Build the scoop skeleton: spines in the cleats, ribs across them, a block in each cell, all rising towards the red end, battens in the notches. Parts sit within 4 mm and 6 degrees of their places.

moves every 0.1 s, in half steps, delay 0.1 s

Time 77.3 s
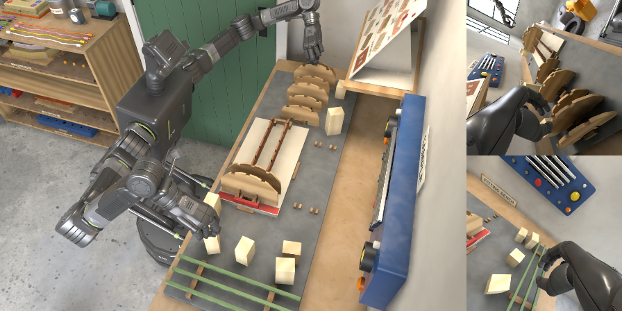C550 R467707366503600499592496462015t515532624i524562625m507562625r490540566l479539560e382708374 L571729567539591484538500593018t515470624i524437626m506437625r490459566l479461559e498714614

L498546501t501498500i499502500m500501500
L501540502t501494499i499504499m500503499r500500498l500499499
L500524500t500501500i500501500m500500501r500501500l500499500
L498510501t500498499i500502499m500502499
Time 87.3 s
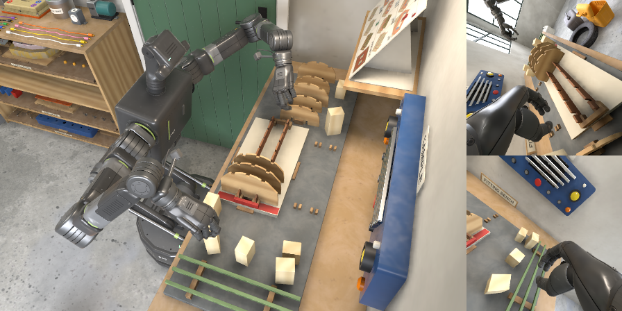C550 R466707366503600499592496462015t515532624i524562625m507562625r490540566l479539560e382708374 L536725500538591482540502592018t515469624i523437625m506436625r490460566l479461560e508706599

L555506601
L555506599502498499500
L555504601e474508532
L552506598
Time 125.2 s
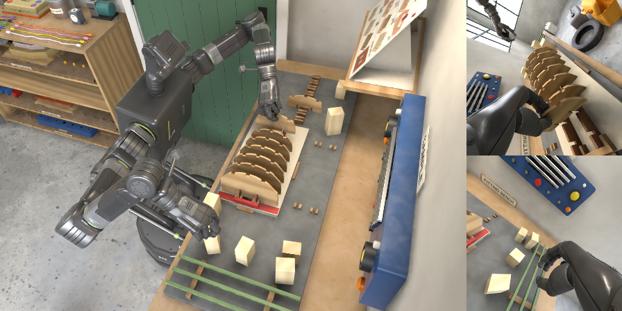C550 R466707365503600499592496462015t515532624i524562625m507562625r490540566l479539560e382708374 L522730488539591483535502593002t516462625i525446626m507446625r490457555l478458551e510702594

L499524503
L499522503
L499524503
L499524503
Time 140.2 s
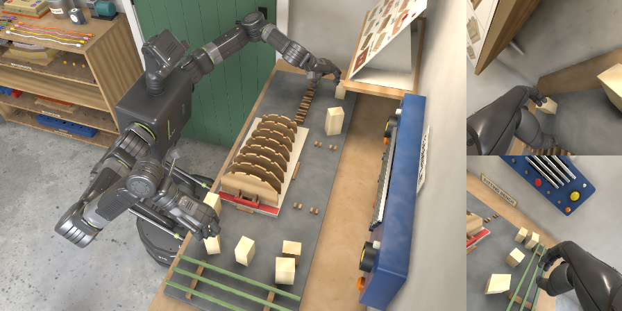C550 R466707366503600499592496462015t515532624i524562625m507562625r490540566l479539560e381708374 L577736535514598511405517475068t515494625i524412626m507412625r490460566l479460559e510703595

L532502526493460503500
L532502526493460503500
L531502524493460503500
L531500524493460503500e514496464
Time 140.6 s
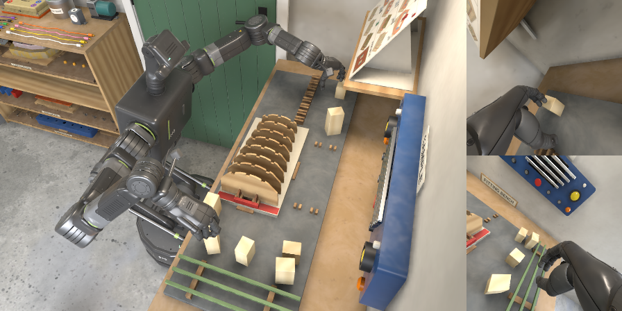C550 R467707366503600499592496462015t515532624i524562625m507562625r490540566l479539560e381708374 L583737539509599509415512449068t515494625i524412626m507412625r490460566l479460559e513703589

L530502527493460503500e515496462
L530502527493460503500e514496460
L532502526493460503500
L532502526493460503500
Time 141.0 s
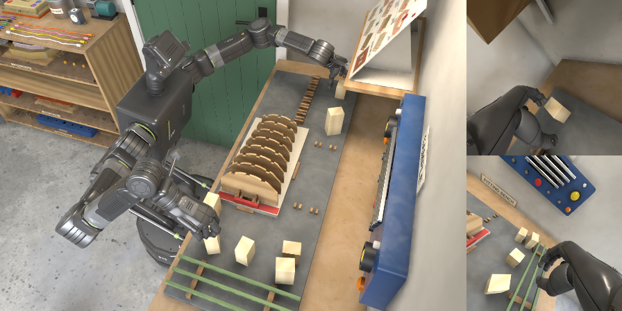C550 R467707366503600499592496462015t515532624i524562625m507562625r490540566l479539560e382708374 L590738544504600506432507427068t515494625i524412626m507412625r490460566l479460559e516702581

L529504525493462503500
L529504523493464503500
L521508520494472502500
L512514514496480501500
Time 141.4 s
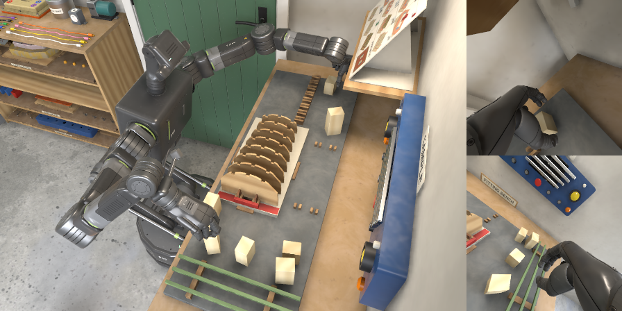C550 R467707366503600499592496462015t515532624i524562625m507562625r490540566l479539560e382708374 L596739548500600501454501411068t515494625i524412626m507412625r490460566l479460559e519703570

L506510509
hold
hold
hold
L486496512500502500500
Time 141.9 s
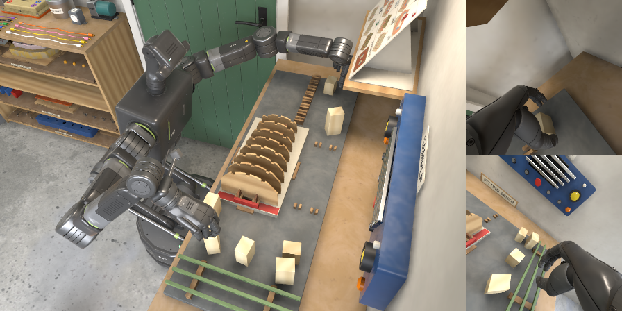C550 R466707366503600499592496462015t515532624i524562625m507562625r490540566l479539560e381708374 L597741549500600500458500409068t515494625i524412626m507412625r490460566l479460559e520704568

L473494524500506500500
L458490534500508500500
L453490538500508500500e474492575
L459498532500508500500e479494560
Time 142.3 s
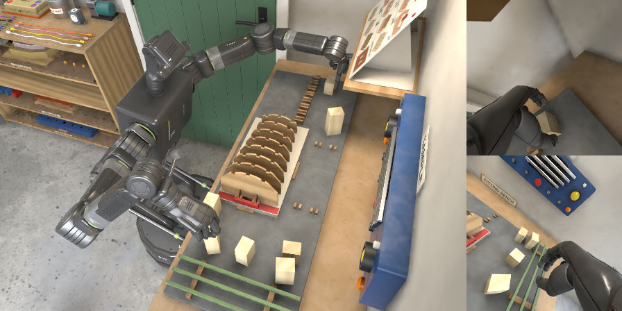C550 R467707366503600499592496462015t515532624i524562625m507562625r490540566l479539560e381708374 L593740553500600501455501411068t515494625i524412626m507412625r490460566l479460559e518704576

L474506521e485502538
L487508510
hold
hold
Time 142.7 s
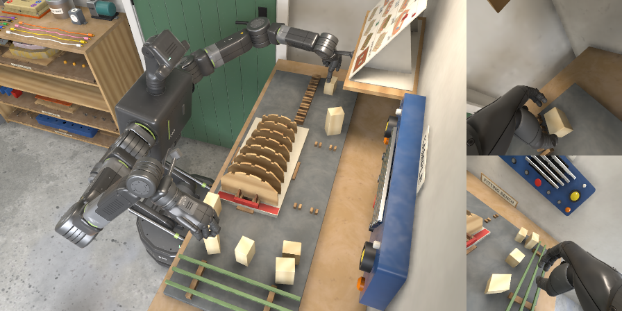C550 R466707366503600499592496462015t515532624i524562625m507562625r490540566l479539560e381708374 L587740557500600501452501412068t515494625i524412626m507412625r490460566l479460559e515704585

L498498501
hold
hold
L499514503
L501530502t500498500m500503500
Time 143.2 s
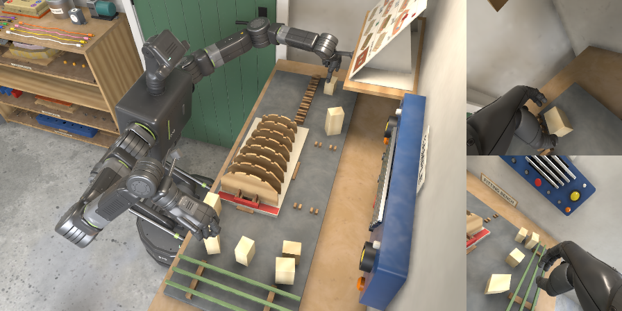C550 R467707366503600499592496462015t515532624i524562625m507562625r490540566l479539560e381708374 L587741557500600501452501412068t515494625i524412626m507412625r490460566l479460559e515704586

L501538502t500496500i500502500m500504500
L500534500t500496500
L498520501t500497500i500503500
Li500503500
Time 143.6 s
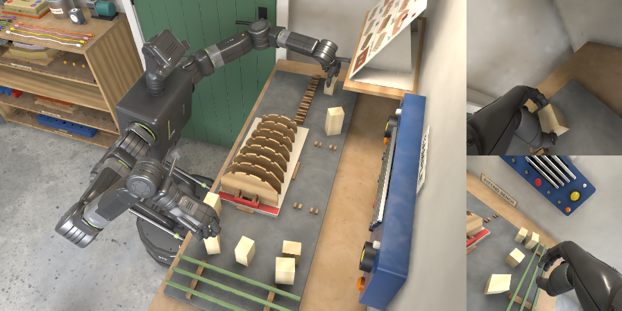C550 R467707366503600499592496462015t515532624i524562625m507562625r490540566l479539560e381708374 L587748557500600501452501412061t515491625i524414626m507416625r490460566l479460559e515707586

hold
Lt500496500i500500499m500503500
Lt500499500i500501500m500502500
Lt500496500i500504500m500505500
L498498501t500496500i500505500m500505500
Li500505500m500505500
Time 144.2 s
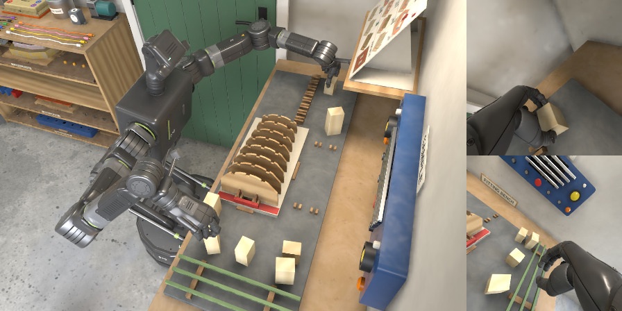C550 R467707366503600499592496462015t515532624i524562625m507562625r490540566l479539560e381708374 L587748557500600501452501412055t515488625i524417626m507419625r490460566l479460559e515708586

Lt500501500i500505500m500501500
Li500505500
Lt500498500i500501500m500501500
Lt501492499i500501499m500504499r500500499l500500499
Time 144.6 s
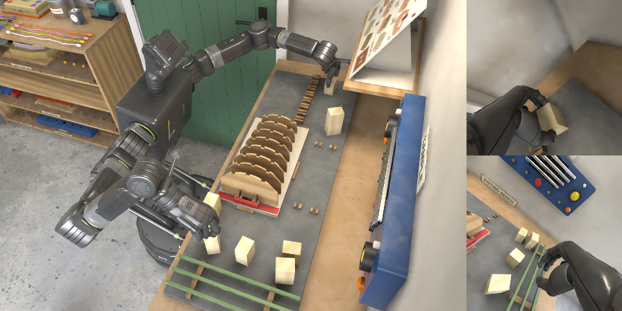C550 R467707366503600499592496462015t515532624i524562625m507562625r490540566l479539560e381708374 L587748557500600501452501412051t515488625i524423626m507422626r490460566l479460559e515708586

Lt501487499i499503500m499505499r500500497l500500497
Lt501487498i499505499m499506498
Li499507499m500507498r500500497l501500497
L498494501r500500497
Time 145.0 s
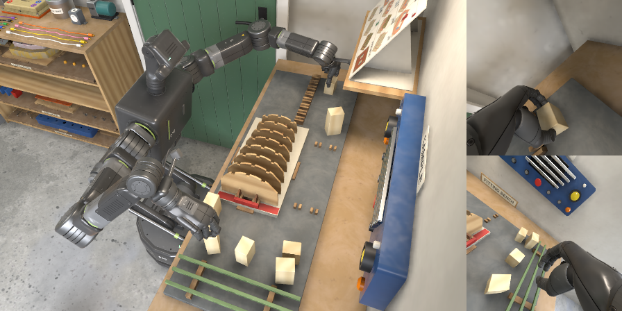C550 R467707366503600499592496462015t515532624i524562625m507562625r490540566l479539560e381708374 L587748557500600501452501412048t515485624i523422626m506422625r490460563l479460557e515708586

L492476497499504498500t500488499m500507499r500500497l500499498
L485454489499510498500r500500497l500500498
L467448472499520498500
L452454455501532497500m500506499r500499497l500499498
